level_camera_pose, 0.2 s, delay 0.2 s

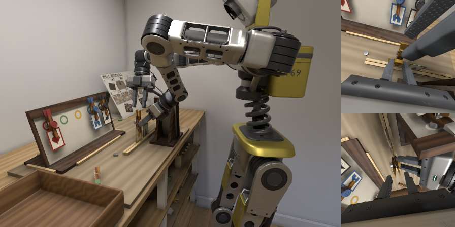R -128 214 873, -6 94 -35, 95 -6 -31, 34. L -110 287 860, -69 68 24, 32 0 95, 24. Base. Camera 406, 1 27 96, 100 -2 0
R468554468494594465595494469034 L472572465431568524532500595024 B500500500

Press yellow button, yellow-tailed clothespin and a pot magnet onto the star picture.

R469541479486592463594501465034 L463563462434572522532500595000
